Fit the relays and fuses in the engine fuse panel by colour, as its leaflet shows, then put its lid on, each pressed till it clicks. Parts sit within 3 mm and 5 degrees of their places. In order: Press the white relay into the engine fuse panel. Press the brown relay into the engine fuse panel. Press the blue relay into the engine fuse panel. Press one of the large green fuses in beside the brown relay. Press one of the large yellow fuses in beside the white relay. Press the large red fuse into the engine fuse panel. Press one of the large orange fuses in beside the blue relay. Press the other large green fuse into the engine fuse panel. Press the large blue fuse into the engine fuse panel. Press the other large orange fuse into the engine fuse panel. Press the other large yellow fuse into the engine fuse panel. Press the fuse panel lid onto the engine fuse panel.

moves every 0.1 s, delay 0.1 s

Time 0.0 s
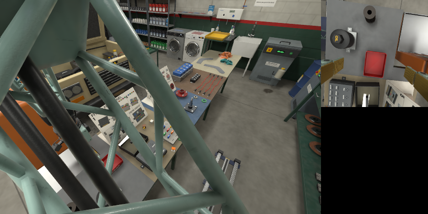C543 R407662331500600500419500559176e464486282

hold
R505500503
R511499507
R523498515
R535498522
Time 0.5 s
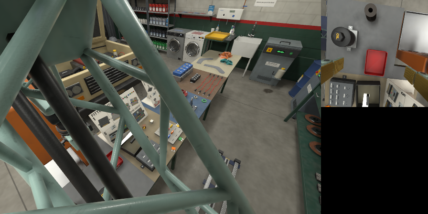C543 R410662333500600500419500559176e465486283

R546498529
R552497534
R556496536
R558496537
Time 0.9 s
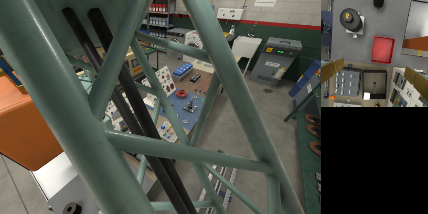C543 R430661346499600500419499559176e476483290

R558497537
R558497536
R558497536
R558496537
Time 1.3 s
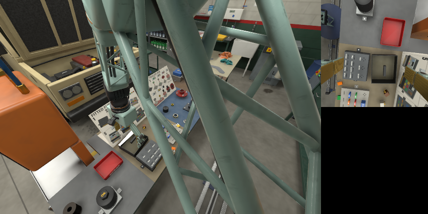C543 R455659362498600499419499559176e492482299

R554497535
R549497532
R542498527
R534498522
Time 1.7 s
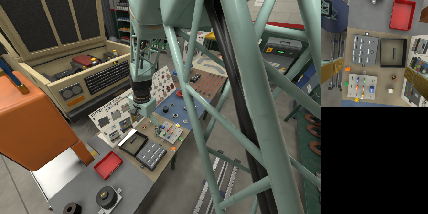C543 R477658376498600499419499559176e506482307

R524499515
R514499509
R507500505
hold
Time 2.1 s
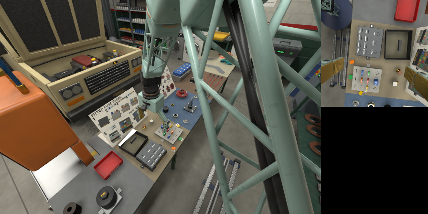C543 R487657382499600499419499559176e513483311

R500500501
hold
hold
R499500500500499500460
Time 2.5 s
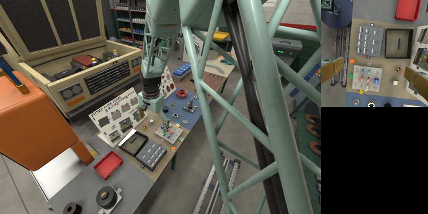C543 R487657382500600500419500559176e513483311

R499502504500496500460
R499506509501492501460
R499511516502485503500
R499514522503480504460
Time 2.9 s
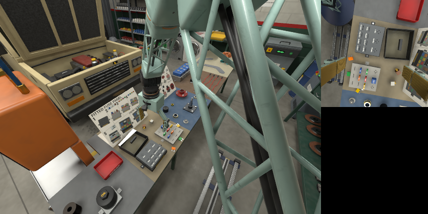C543 R487659385499600500414499551161e513484312

R498517528504475504460
R497520531504472505460
R498522532505471505460
R498522531506472505460
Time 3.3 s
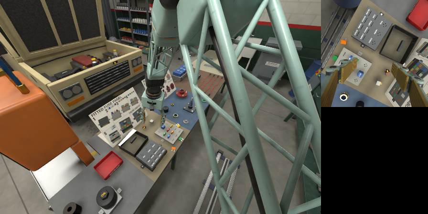C543 R485667397492600502401492515103e514491320

R497522531507472505460
R498523531508472505460
R498524531508473504469
R498524531509473504500
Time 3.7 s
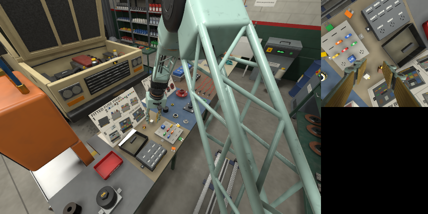C543 R484677410485599505405487472045e516502331

R498525530509473504500
R498526530510473504500
R497527531511473504500
R497527531511474503500
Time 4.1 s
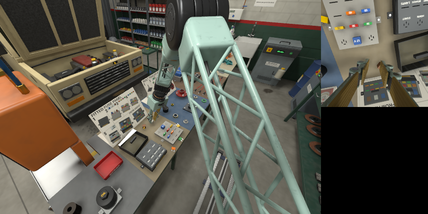C543 R483688423478597508425488435036e519514340

R498524528510477503500
R498522524510480503500
R498518519509484503500
R499513515507488502500
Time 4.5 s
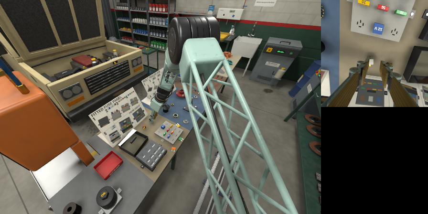C543 R482698434471595511452495412036e521527349

R499508510505492501500
R500504506503496501500
R500502502
hold
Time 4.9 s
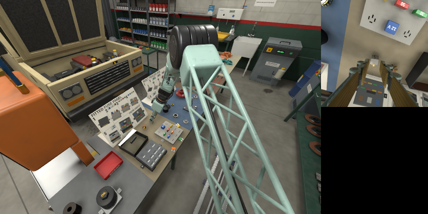C543 R482701438469594512462499408036e523532352

R499500500501500500500
hold
hold
hold
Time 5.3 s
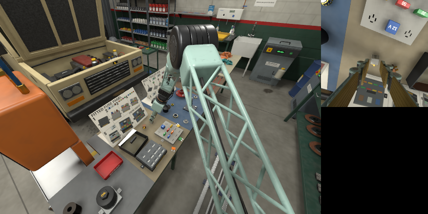C543 R482701438469594513462500408036e523532352

R501507499
R502513499
R502519499
R501519500
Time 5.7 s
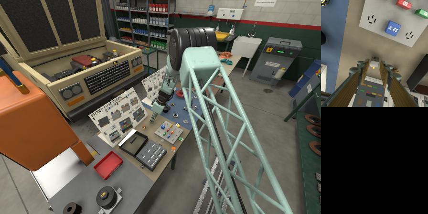C543 R482705438469594513462500408036e523534352

R500515500
R500511500
hold
hold
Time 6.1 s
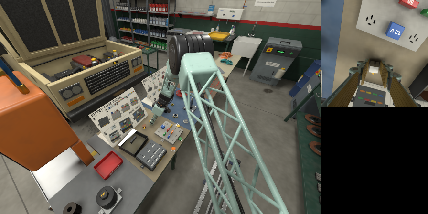C543 R483711438469594513462500408036e522539355

hold
R500500500500500500464
hold
hold
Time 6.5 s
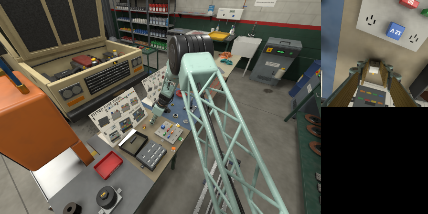C543 R483711438469594513462500408034e522539355

hold
hold
hold
R500493498498501501500
R499486494496504502500
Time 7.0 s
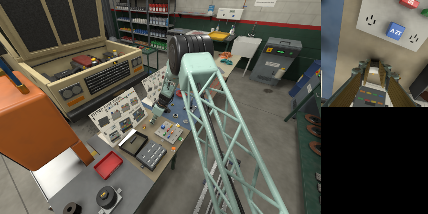C543 R483711438469594513462500408027e522539355

R499482485489509504500
R498482476482515506500
R498481467474520508500
R497478460468524508500
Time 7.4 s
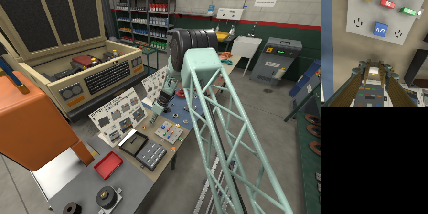C543 R482704432465594505449486415027e524534353

R497479457464526507500
R497482455462526505500
R497486454460525502500
R497489455459523500500
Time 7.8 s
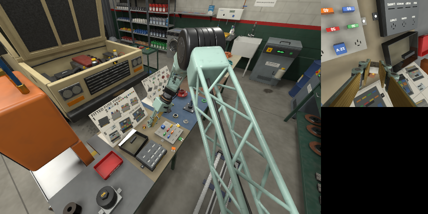C543 R481696414455586478425450456027e530534354

R497493455457522497500
R497497453456521494500
R496501454456518492500
R496504456458515490500
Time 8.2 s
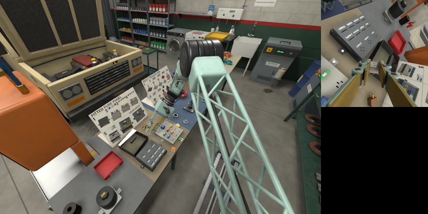C543 R479692394447569450416448517027e533545359

R497506462462511490500
R498507466468508490500
R499508473474506491500
R499508479480504493500
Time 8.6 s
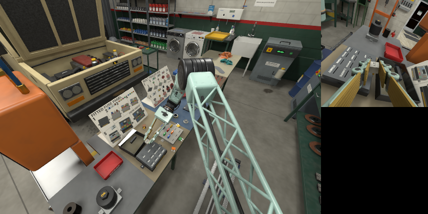C543 R478693378445546430417481553027e532562364

R499508487486502496500
R499508493493501498500
R500506497497501499500
hold
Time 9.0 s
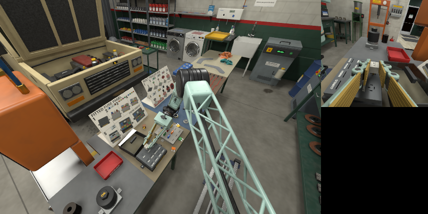C543 R478697371445534424419499558027e532572366

hold
hold
R499501500
R499502500
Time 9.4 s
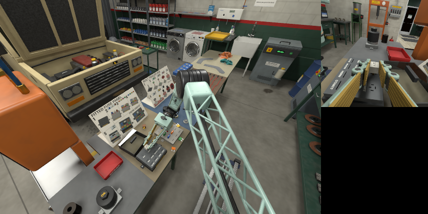C543 R478698371445534424419500559027e532573367

R499503500
R499504500
R500504500
R500503500
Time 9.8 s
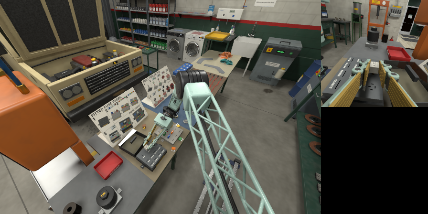C543 R477699371445534424419500559027e532574367

R500501500501500500500
hold
hold
R500504500
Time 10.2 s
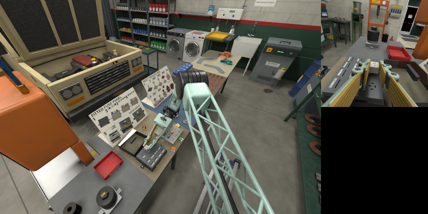C543 R477699371445534424419500559027e532574367

R499507500
R499509499
R499510499
hold
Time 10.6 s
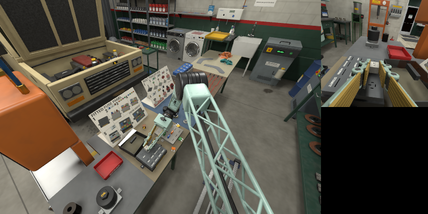C543 R477701371445534424419500558027e531576367

hold
R500502500
R500499500
hold
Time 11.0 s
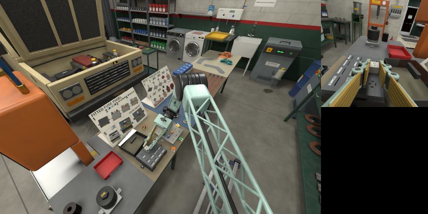C543 R477701371445534424419500558027e532577367

hold
R500499500500500500510
R500499500500500500508
hold
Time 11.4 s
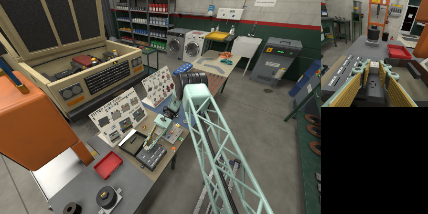C543 R477701371445535424419500558028e531576367

hold
hold
hold
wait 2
R500494500
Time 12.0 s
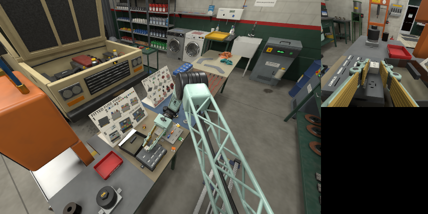C543 R477701371445535424419500558035e531576367

R500487500
R500482500
R500481501
R500482502501499501500
